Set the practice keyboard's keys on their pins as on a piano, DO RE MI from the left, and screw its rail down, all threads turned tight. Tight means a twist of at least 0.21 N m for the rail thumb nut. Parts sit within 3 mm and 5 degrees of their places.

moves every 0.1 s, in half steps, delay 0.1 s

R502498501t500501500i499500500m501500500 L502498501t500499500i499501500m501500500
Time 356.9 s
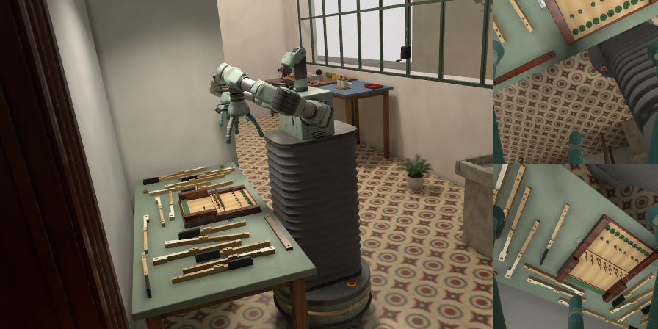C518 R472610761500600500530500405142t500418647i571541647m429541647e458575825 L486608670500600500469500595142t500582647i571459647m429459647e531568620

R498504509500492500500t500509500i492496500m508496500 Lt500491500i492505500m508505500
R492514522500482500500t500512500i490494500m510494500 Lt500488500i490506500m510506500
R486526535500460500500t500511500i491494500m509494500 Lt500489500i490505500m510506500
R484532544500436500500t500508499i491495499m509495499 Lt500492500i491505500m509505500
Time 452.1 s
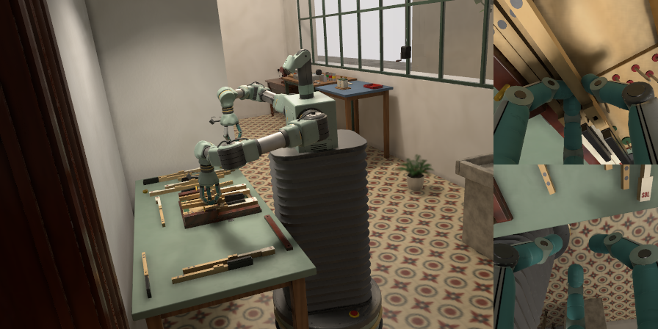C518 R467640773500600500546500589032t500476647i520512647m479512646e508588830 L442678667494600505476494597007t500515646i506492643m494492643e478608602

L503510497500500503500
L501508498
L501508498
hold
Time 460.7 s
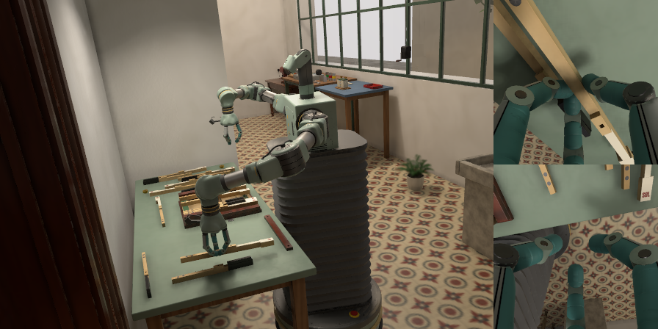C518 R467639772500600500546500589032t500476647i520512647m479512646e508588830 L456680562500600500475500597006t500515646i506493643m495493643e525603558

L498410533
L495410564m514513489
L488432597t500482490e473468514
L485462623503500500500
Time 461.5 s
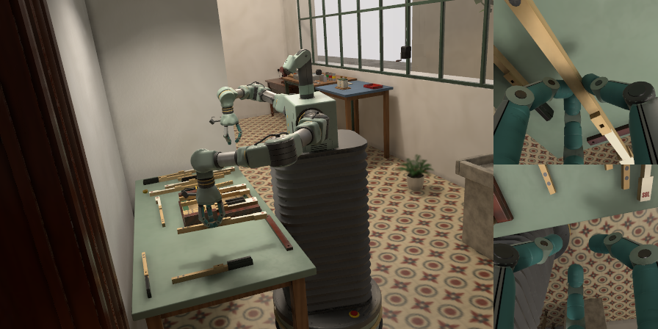C518 R467640772500600500546500589032t500476647i520512647m479512646e508588830 L452664587500600501475499597007t500515646i506493643m495493643e518596561

L482498642
L483498640503500503500
L482496642
L483498640
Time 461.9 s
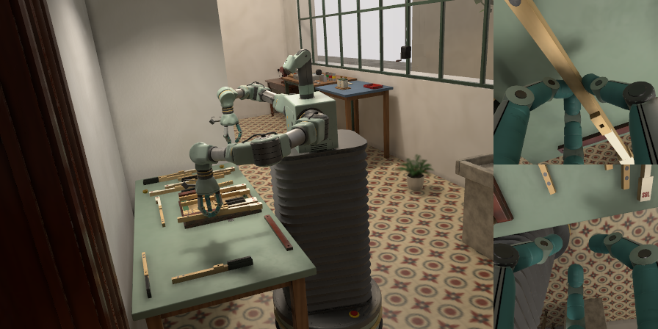C518 R467640772500600500546500589032t500476647i520512647m479512646e508588830 L449664610499600501475499597007t500515646i506493643m495493643e507597568

L482496639503500500500
L482496639
L483498640504500501500
L483498640
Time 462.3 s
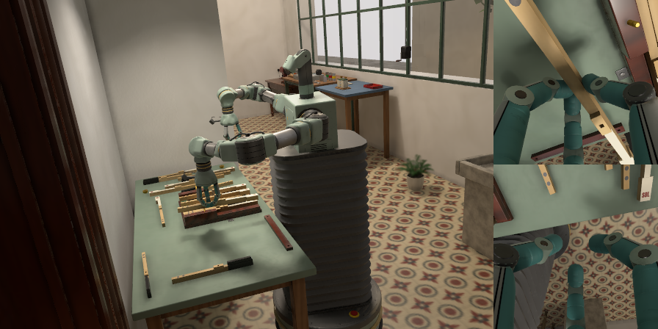C518 R467640772500600500546500589032t500476647i520512647m479512646e508588830 L445664632499600502475498597007t500515646i506493643m495493643e494597580

L483498640503500503500
L482496639
L482496639
L482498639503500503500
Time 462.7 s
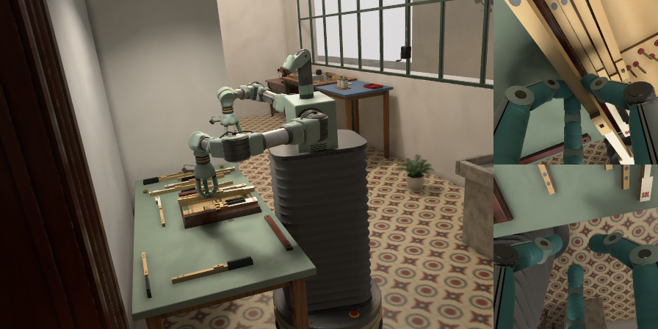C518 R467640773500600500546500589032t500476647i520512647m479512646e508588830 L442664656498600504475496597007t500515646i506493643m495493643e482599595

L483502638
L485516623
L488538597
L493550564
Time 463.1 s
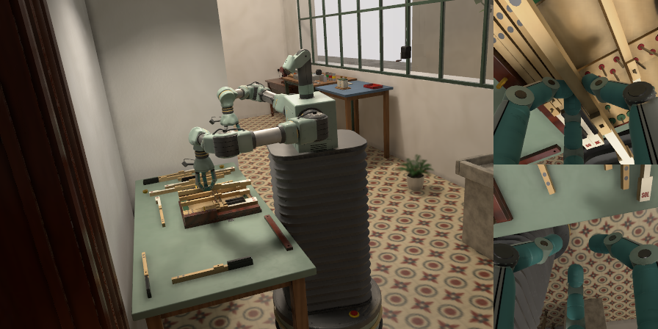C518 R467640773500600500546500589032t500476647i520512647m479512646e508588830 L438666680497600504475495597007t500515646i506493643m495493643e472601617

L498550533
L501536511
hold
hold
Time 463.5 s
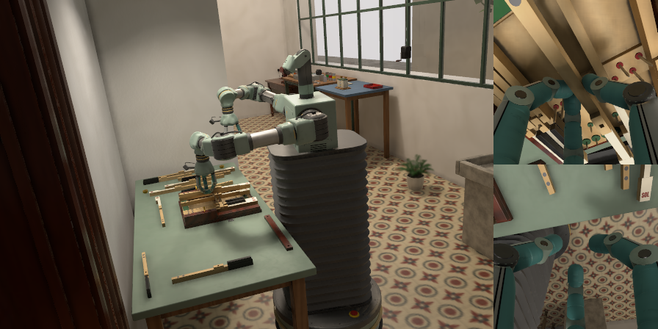C518 R467640773500600500546500589032t500476647i520512647m479512646e508588830 L437673687497600504475495597007t500515646i506493643m495493643e471605622

hold
hold
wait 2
L502496494
hold
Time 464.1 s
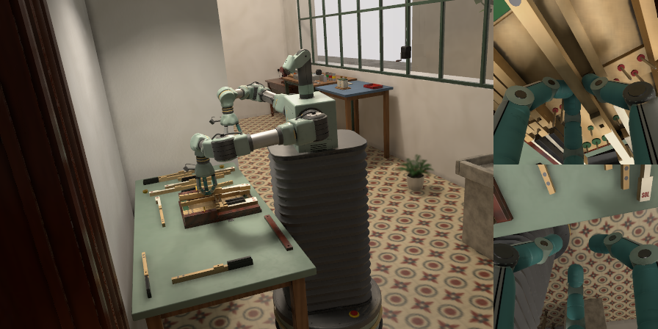C518 R467640773500600500546500589032t500476647i520512647m479512646e508588830 L437674687497600505475495597007t500515646i506493643m495493643e471606622

hold
hold
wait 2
L504500498501500498500
L504502498
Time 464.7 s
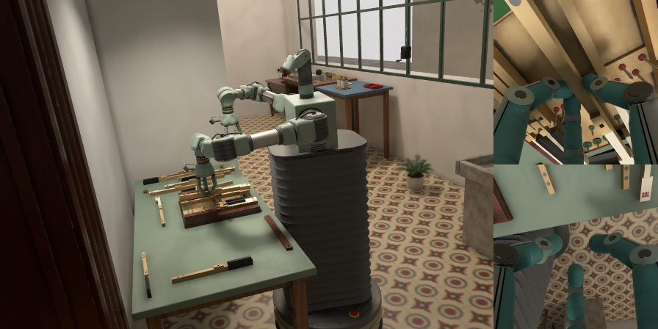C518 R467640773500600500546500589032t500476647i520512647m479512646e508588830 L437674686497600505475495597007t500515646i506493643m495493643e471606621

L504506498
L501508498
L501510498
L503510500500500503500
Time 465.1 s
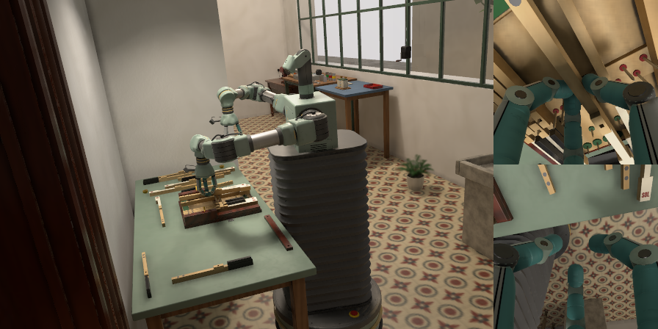C518 R467640773500600500546500589032t500476647i520512647m479512646e508588830 L437676686498600505475494597007t500515646i506493643m495493643e471607621

L504510498
L504512498
L503512497
L501512498
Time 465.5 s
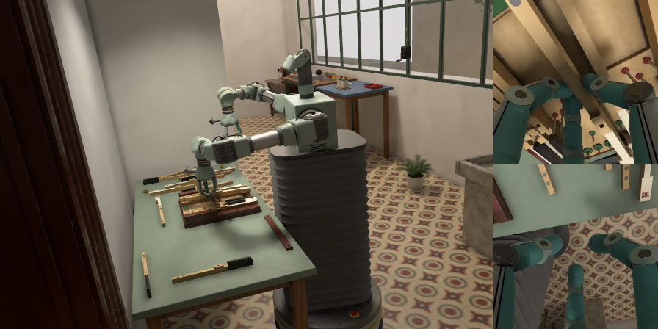C518 R467640773500600500546500589032t500476647i520512647m479512646e508588830 L438678686497600505475494597007t500515646i506493643m495493643e471608621

L501510498
L501510498
L501508498
L503506497
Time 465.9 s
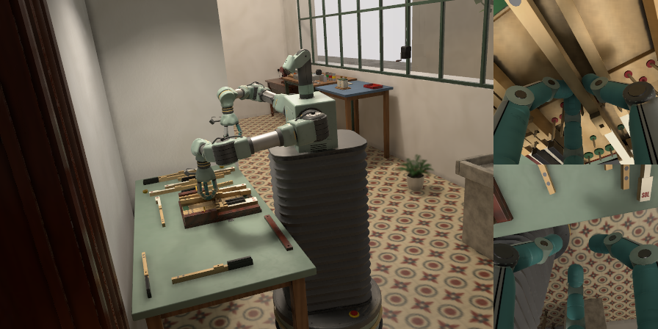C518 R467640773500600500546500589032t500476647i520512647m479512646e508588830 L437680686497600505475494597007t500515646i506493643m495493643e472610621

hold
hold
hold
Lt500486493i489509492m511510492
Lt500495498i496503498m504503498
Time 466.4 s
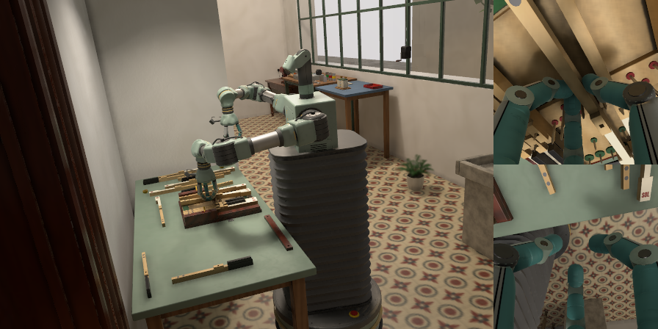C518 R467640773500600500546500589032t500476647i520512647m479512646e508588830 L437681686497600505475494597007t500515646i506493643m495493643e472610621

Lt500501500i501500500m499500500
Lt500502500i502499500m498499500
Lt500503500i503499500m497499500
Lt500503500i503498500m497498500
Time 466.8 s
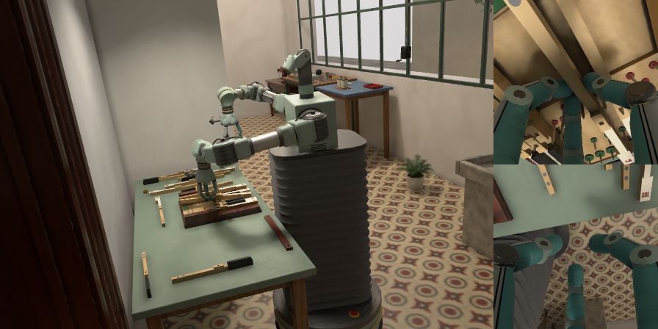C518 R467640773500600500546500589032t500476647i520512647m479512646e508588830 L437681686497600505475494597011t500518647i507492644m493492644e472610621

Lt500503499m497498500
Lt500501499i505498501m494498501
L503498500t500501500i506499502m493499502
Li507499502m493499502
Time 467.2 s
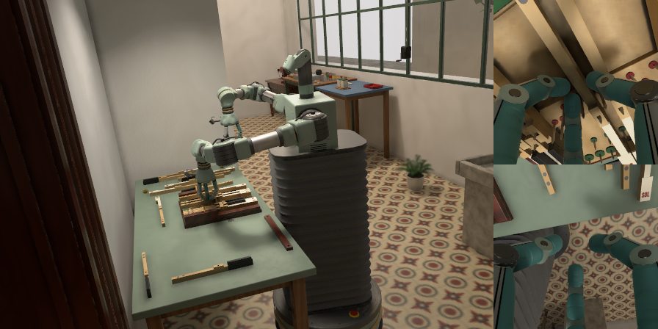C518 R467640773500600500546500589032t500476647i520512647m479512646e508588830 L437681686497600505475494597018t500521646i511490644m490490644e472610621

Lm495500502
hold
Li502500501
Lm498500500
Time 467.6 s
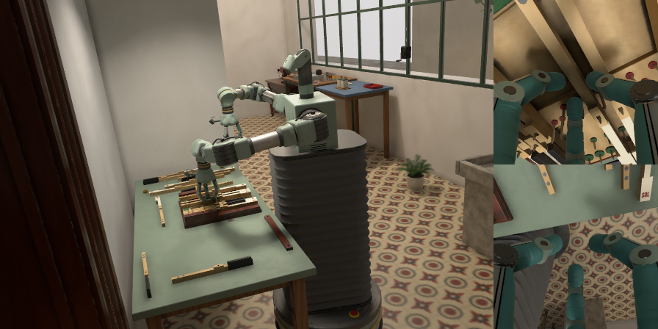C518 R467640773500600500546500589032t500476647i520512647m479512646e508588830 L437681686497600505475494597025t500521646i518489646m483489646e472610621

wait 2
L503474500t500504500i502499500m495499500
L502450494
L504418477i502499500m495499501
L506406450m498499501
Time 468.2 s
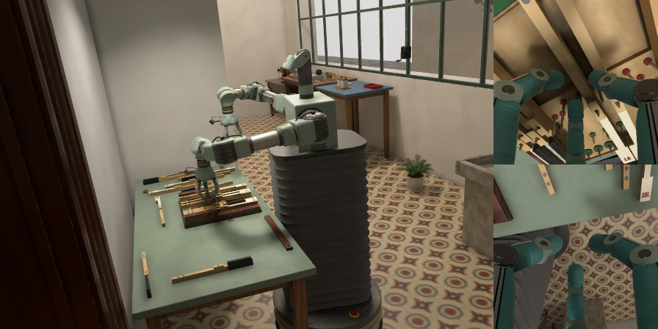C518 R467640773500600500546500589032t500476647i520512647m479512646e508588830 L437677686497600505475494597032t500524646i520488647m479488646e471609621

L510420414t500499500m501500500
L512448381t500499500
L513476361498500499500
L514492354
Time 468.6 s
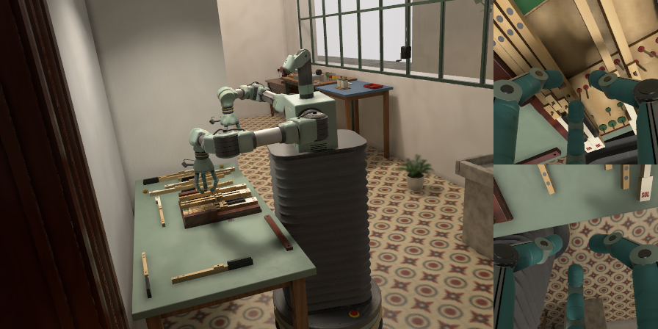C518 R467640773500600500546500589032t500476647i520512647m479512646e508588830 L439665673496600505475494597032t500524646i520488647m479488647e474600610

L514498354497500497500
L514500354
L514498354
L515500353497500500500
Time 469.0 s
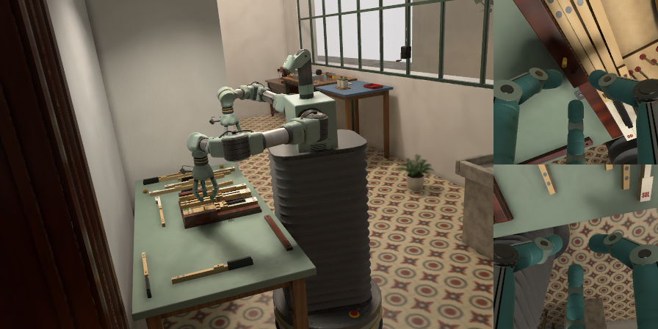C518 R467640773500600500546500589032t500476647i520512647m479512646e508588830 L440665649497600504475495597032t500524646i520488647m479488646e483598593

L515500353497502500500
L515500353
L514500354497500497500
L514498354
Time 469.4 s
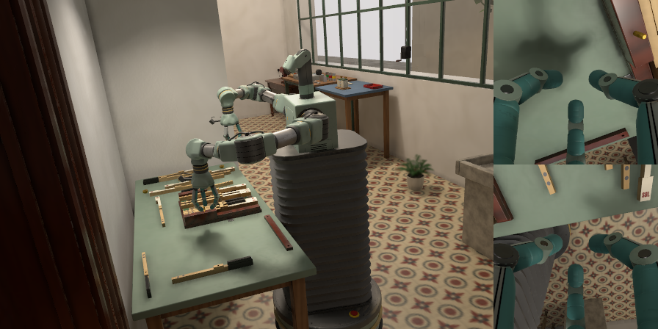C518 R467640773500600500546500589032t500476647i520512647m479512646e508588830 L443665625497600503476496597032t500524646i520488647m479488646e495597578

L514500354497500497500
L514500354
L514500354
L514500354498500499500
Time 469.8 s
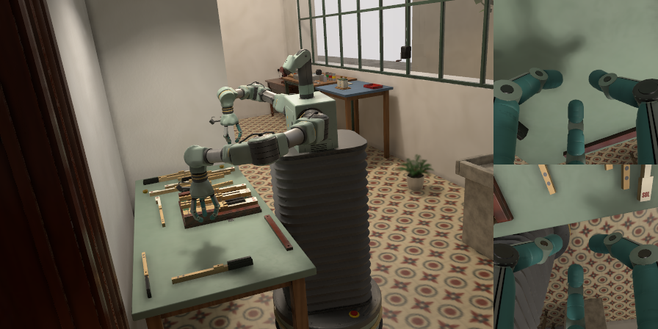C518 R467640772500600500546500589032t500476647i520512647m479512646e508588830 L445665601499600502476498597032t500524646i520488647m479488646e506596569

L514500354
L514500354496500499500
L515504355
L514510357
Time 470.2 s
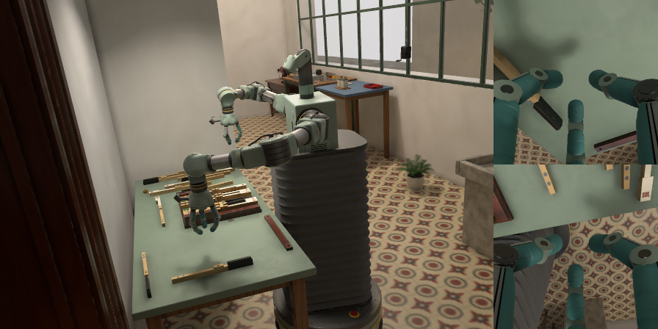C518 R467639772500600500546500589032t500476647i520512647m479512646e508588830 L446666577499600501476498597032t500524646i520488647m479488646e515596563

L514528365
L513544383498502499500
L510552417
L506548453
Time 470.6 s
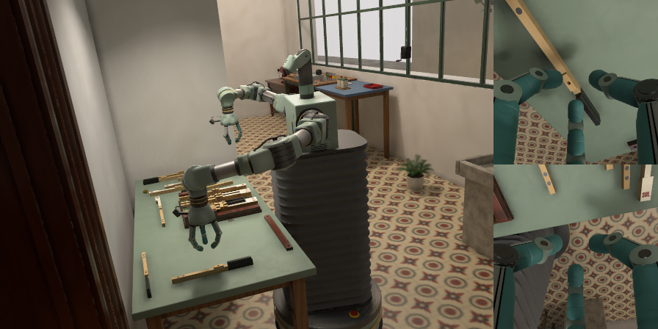C518 R467639772500600500546500589032t500476647i520512647m479512646e508588830 L449671556500600501476499597032t500524646i520488647m479488646e518599561

L503530481
hold
hold
L503498503
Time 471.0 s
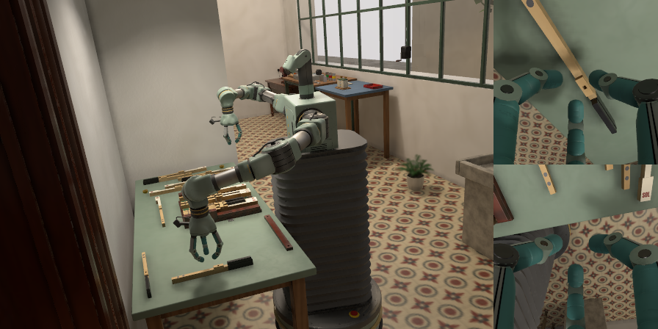C518 R467640772500600500546500589032t500476647i520512647m479512646e508588830 L449676552500600500476500597032t500524646i520488647m479488646e517602562

hold
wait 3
L502496504
hold
L502496504
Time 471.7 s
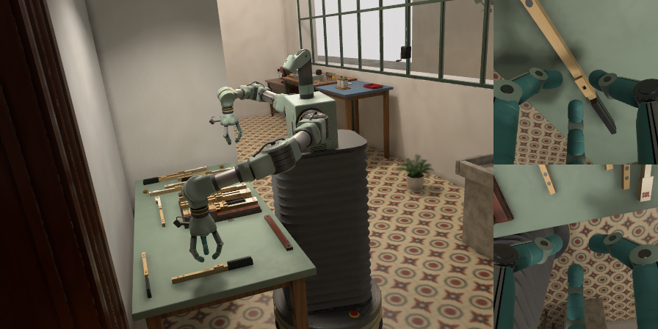C518 R467639772500600500546500589032t500476647i520512647m479512646e508588830 L449676552500600500476500597032t500524646i520488647m479488646e517602562

hold
hold
L501506498
L502518494500498500500
L501534490
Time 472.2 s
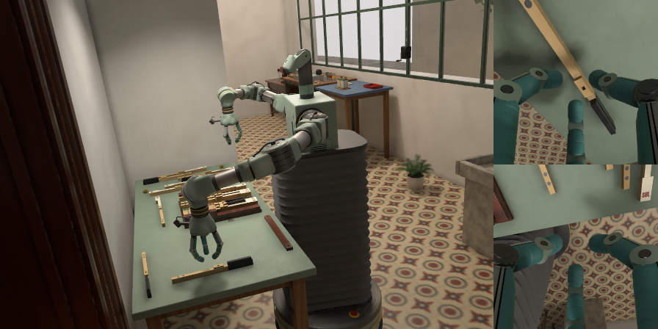C518 R467639772500600500546500589032t500476647i520512647m479512646e508588830 L449678552500600500476500597032t500524646i520488647m479488646e517602562

L500546487
L501554490
L502554494
L503544500
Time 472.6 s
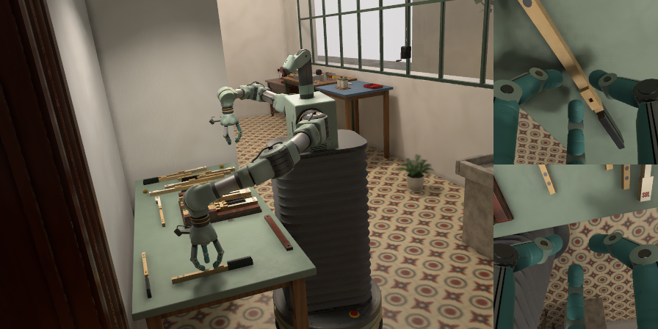C518 R467639772500600500546500589032t500476647i520512647m479512646e508588830 L449685550500600500476500597032t500524646i520488647m479488646e516605563

L503532500
L502516501
hold
hold
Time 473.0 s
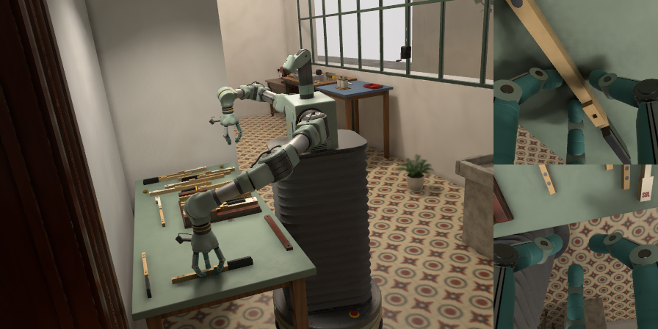C518 R467639772500600500546500589032t500476647i520512647m479512646e508588830 L449690550500600500476500597032t500524646i520488647m479488646e514609564

Lt500496500i496502500m503502500
Lt500489500i490506500m510506500
Lt500493497i491506496m509505496
Lt500498500i498502500m502501500
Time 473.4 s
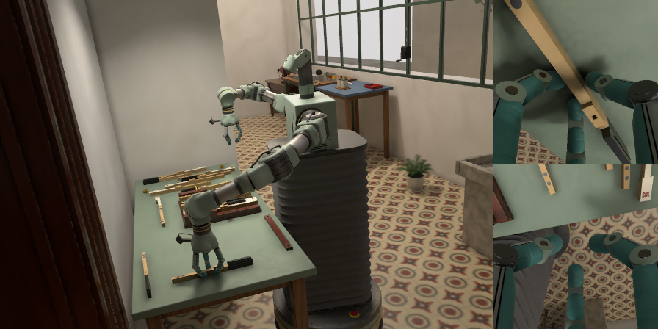C518 R467639772500600500546500589032t500476647i520512647m479512646e508588830 L449690550500600500476500597020t500518647i516491647m484491647e514609564

Lt500499500i499501500m503502500
Lt500487495i487508494m512508494
Lt500477488i473516481m526516482
Lt500472482i468519473m531519474
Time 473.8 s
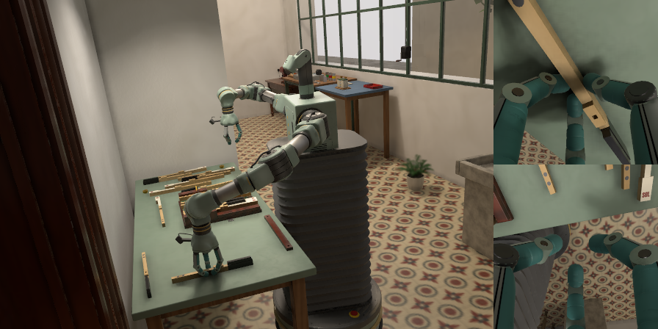C518 R467639772500600500546500589032t500476647i520512647m479512646e508588830 L449690550500600500476500597011t500516646i509493645m491493645e514609564

L503494503t500474484i477517479m523516480
L503478503t500475485i478516480m522516481
L503458503t500476486i479516481m521515482
L503442500t500477487i480516482m520515483
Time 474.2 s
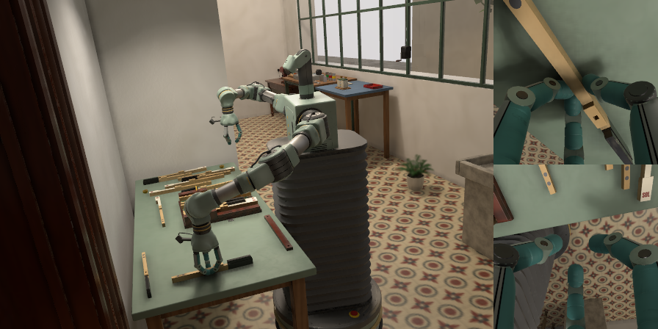C518 R467640772500600500546500589032t500476647i520512647m479512646e508588830 L449688550500600500476500597006t500515646i505493643m494493643e515608563

L503438500i480516483
L503454500i481515483m519515484
L502472501
Lt500478488i481515484
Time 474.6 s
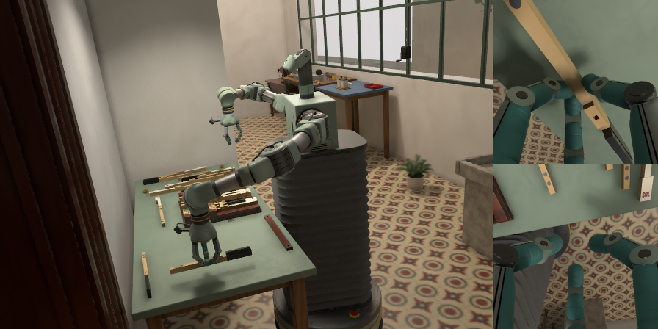C518 R467639772500600500546500589032t500476647i520512647m479512646e508588830 L449681550500600500476500597006t500515646i505493643m494493643e516604562

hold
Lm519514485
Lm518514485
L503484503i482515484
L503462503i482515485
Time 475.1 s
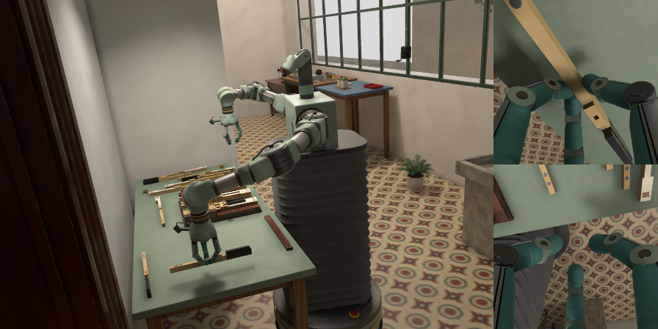C518 R467640772500600500546500589032t500476647i520512647m479512646e508588830 L449680550500600500476500597006t500515646i505493643m494493643e516604562

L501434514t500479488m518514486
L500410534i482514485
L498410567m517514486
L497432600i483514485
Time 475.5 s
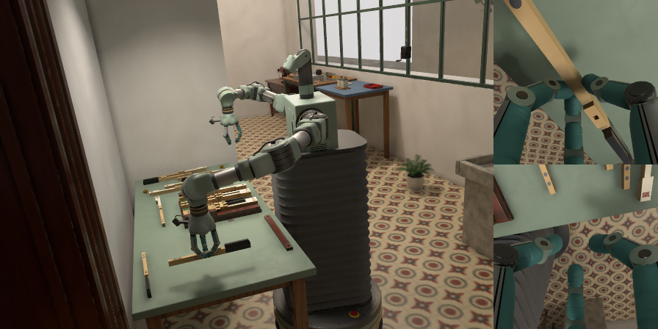C518 R467639772500600500546500589032t500476647i520512647m479512646e508588830 L448673551500600500476500597006t500515646i505493643m494493643e517600562

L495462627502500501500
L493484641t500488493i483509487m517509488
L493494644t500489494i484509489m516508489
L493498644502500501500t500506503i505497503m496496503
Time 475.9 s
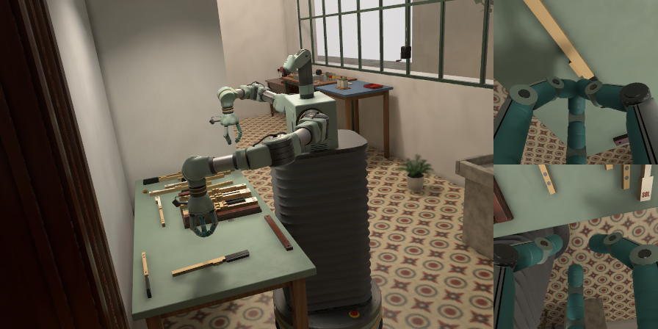C518 R467639772500600500546500589032t500476647i520512647m479512646e508588830 L447664569499600500476499597000t500508642i505498642m494498642e518596562

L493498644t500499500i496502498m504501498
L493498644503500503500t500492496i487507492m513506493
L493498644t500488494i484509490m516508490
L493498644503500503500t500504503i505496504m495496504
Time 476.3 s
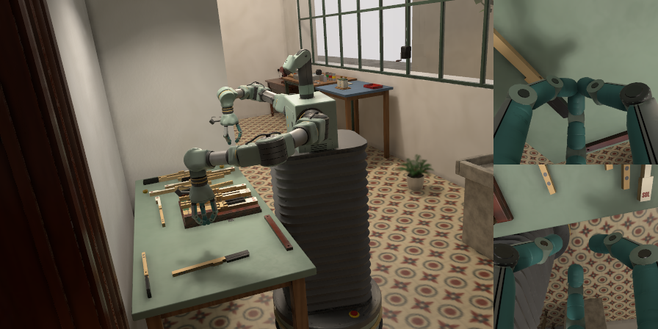C518 R467640772500600500546500589032t500476647i520512647m479512646e508588830 L446664593499600501476499597000t500509643i506497643m494497643e511596565

L493498644t500504502i503498502m497497502
L493498644t500504503i506496503m495496503
L497498615502502501500
L499496570
